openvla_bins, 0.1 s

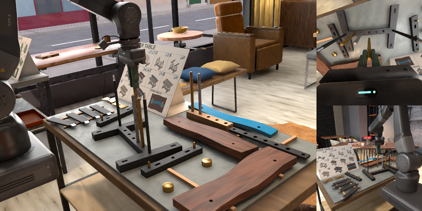R -79 -72 1071, 8 93 35, -47 -28 84, 11. Base. Camera 532, -8 -93 -35

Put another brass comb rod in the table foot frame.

124 132 127 127 129 130 1 128 128 128
